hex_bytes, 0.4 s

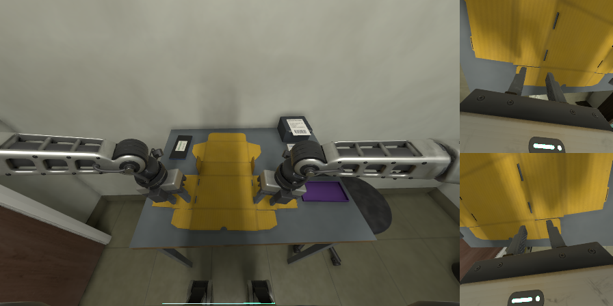R 109 449 209, -26 97 0, 96 26 -2, 40. L -154 449 212, 27 96 0, 96 -27 -1, 40. Base. Head 0 48. Camera 1311, 0 74 67, 100 0 0

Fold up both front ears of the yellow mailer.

6A492586E6548027F8A2E6A06DA8739B9814800A2E800800800800800
